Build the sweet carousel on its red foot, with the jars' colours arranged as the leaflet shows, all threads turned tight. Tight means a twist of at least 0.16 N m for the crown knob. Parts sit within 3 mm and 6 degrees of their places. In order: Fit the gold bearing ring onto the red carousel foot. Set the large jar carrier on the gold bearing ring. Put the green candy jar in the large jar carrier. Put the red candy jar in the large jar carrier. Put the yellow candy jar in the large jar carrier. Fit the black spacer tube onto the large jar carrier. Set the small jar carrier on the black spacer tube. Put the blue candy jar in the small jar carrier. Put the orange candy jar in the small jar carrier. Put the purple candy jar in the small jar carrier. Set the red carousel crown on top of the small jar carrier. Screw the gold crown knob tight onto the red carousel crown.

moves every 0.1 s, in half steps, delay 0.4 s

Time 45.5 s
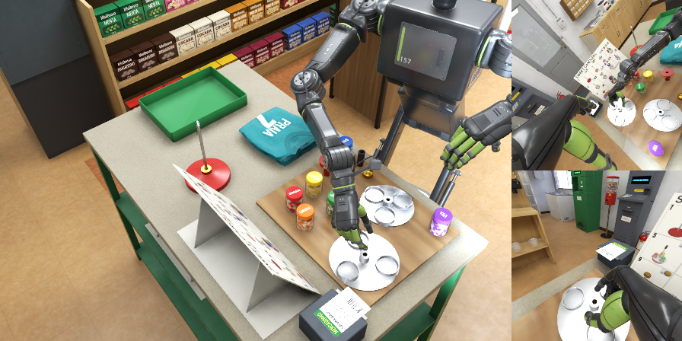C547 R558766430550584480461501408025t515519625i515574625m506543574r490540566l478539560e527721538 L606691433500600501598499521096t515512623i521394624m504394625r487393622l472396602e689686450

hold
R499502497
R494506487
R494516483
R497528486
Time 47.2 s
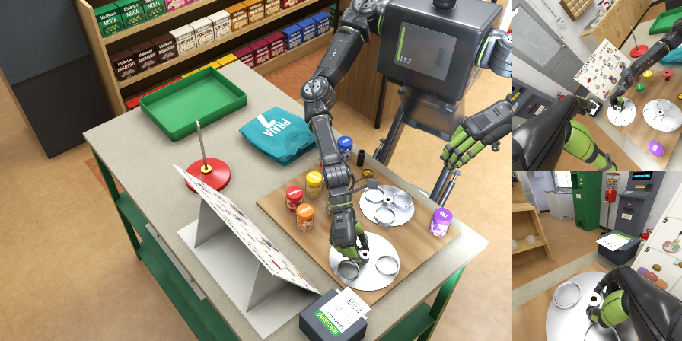C547 R557778426550584479461500408014t515526624i515567625m506543574r490540566l478539560e534725534 L606691433500600501598499521096t515512623i521394624m504394625r487393622l472396602e689686450

Rm500500497r500500497l501500497
R499496504m500500497r500500497l501500498
R498496506i503481494m500500497l501500498
Rm500500497r500500497l500500498
R499496504m500500497l500500498
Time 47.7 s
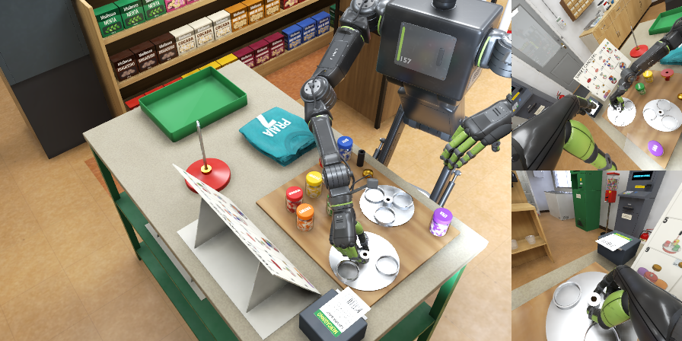C547 R557778426550584479461500408010t515529624i515565625m506543571r490540563l479539557e534725534 L606691433500600501598499521096t515512623i521394624m504394625r487393622l472396602e689686450

Rt502514496i502487496m500500497r500501497l500500498
Rt501509498i501492498m500500497r500501497l500501498
R499484504m500500497l500501498
R499468504m500501498r500501498
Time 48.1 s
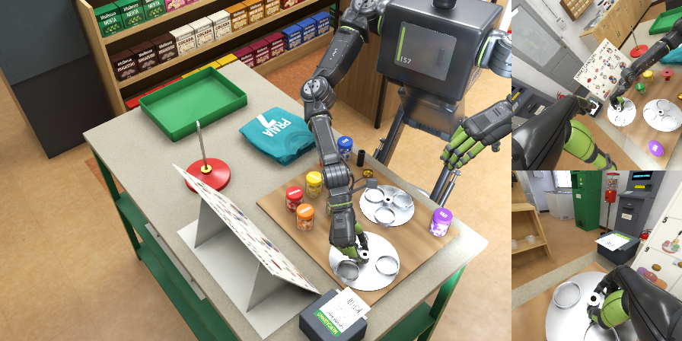C547 R557778426550584479461500408010t515529624i515565625m506544567r490540559l479539554e534725535 L606691433500600501598499521096t515512623i521394624m504394625r487393622l472396602e689686450

R499438504t501511498i501491498l500501499
R496414509498502499500t502513497i502488497m500501499r500501499
R483402521498506499500t502515496i502486496r499502499l500501499
R468406533500508500500t503516495i503483495
R452414546500512500500t503518494i503482494
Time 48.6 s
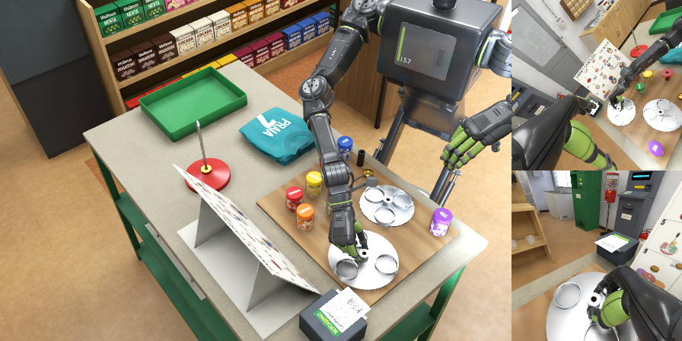C547 R557774426550584479461501408012t515529624i515566625m506544563r490541557l478540552e531722535 L605691433500600501598499521096t515512623i521394624m504394625r487393622l472396602e689686450

R440428554500516500500t503521493i503480493
R433440562500520500500t503520493
R430448565501520498500
R428450564501520498500
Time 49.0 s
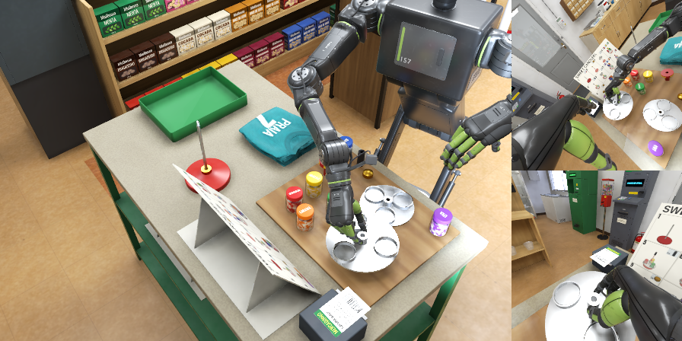C547 R551754431549584476456500410011t515530624i515566625m506545562r490543556l478542551e520714542 L606691433500600501598500521096t515512623i521394624m504394625r487393622l472396602e689686450

R428450564500520500500
R428450564500520500500
R430450565500520500500
R430452565500520500500
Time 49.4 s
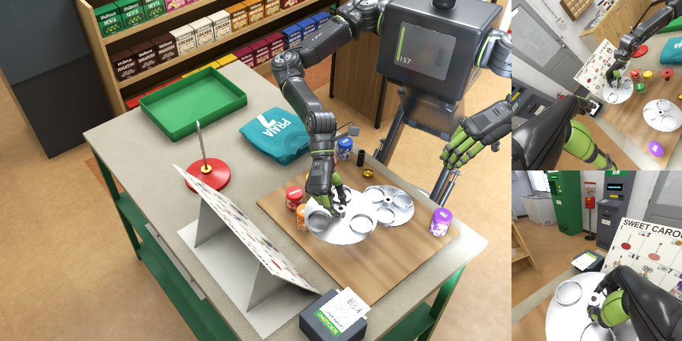C547 R538743442545584470444500417010t516530624i515566625m506545562r490543556l478542551e511711552 L605691433500600501598499520096t515512623i521394624m504394625r487393622l472396602e689686450

R428450564500520500500
R430450565501520498500
R430450565501520498500
R428452564500520500500
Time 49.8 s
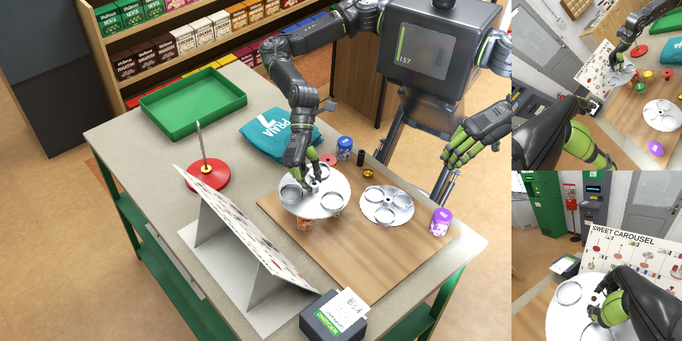C547 R520732457539584462430500428010t516530624i515566625m506545562r490543556l478542551e502705569 L605691433500600501598499521096t515512623i521394624m504394625r487393622l472396602e690686450

R427456566500522500500
R427464566500522500500
R424470567500520500500
R424478567500520500500
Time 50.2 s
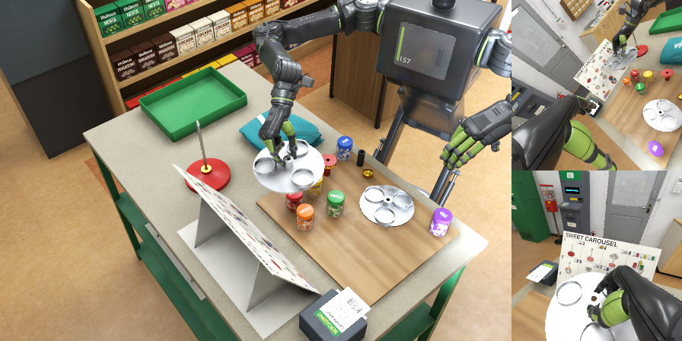C547 R504722470533584456420500440010t516530624i515566625m506545562r490543556l478542551e498700582 L605691433500600501598499521096t515512623i521394624m504394625r487393622l472396602e690686450

R422484568500522500500t501520493
R424490569500522500500
R423492571500520500500
R424494569500520500500
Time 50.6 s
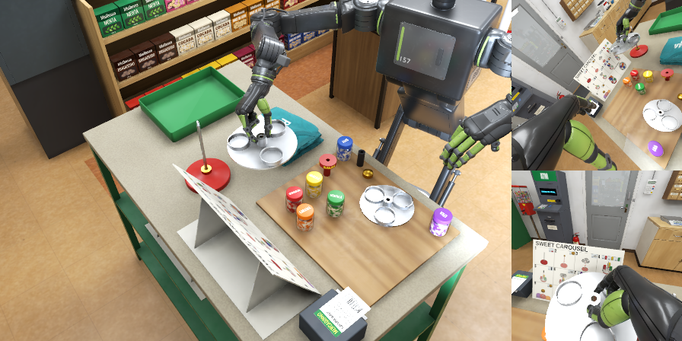C547 R487715484525584451411500454010t516530624i515566625m506545562r490543556l478542551e497697595 L605691433500600501598499521096t515512623i521394624m504394625r487393622l472396602e690686450

R422496568500522500500
R424498569502520501500
R424496569501520503500
R424496569499522502500
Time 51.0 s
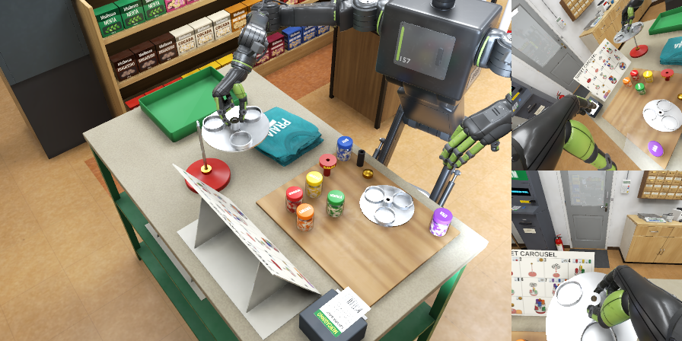C547 R469714499517584448405500469010t515530624i515566625m506545562r490543556l478542551e498696606 L605691433500600501598499521096t515512623i521394624m504394625r487393622l472396602e690686450

R424496569500522500500
R424494567500520500500
R425494565500520500500
R431498561500520500500
